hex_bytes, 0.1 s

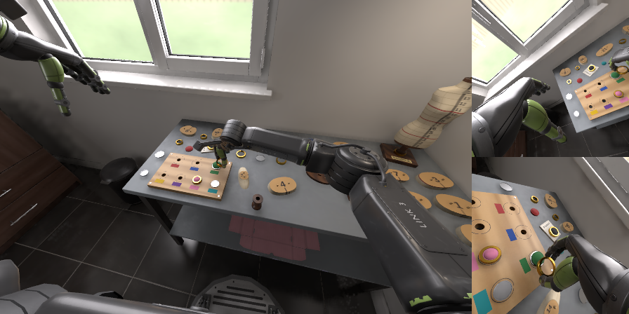R -58 462 450, 0 100 -1, -38 1 93, 39, tips 15 15 124, 24 69 126, 6 70 125, -11 42 56, -22 42 51. L -362 169 370, 0 100 0, -13 0 -99, 96, tips 15 12 123, 21 -106 124, 4 -106 125, -13 -107 122, -28 -104 102. Base. Head 7 45. Camera 530, 0 70 71, 100 0 0

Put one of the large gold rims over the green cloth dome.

84283B811800800800BD9800800800800800800800800800800800800800800800800800800800800800000800800800800800800800800800800800800800800800800800800800800
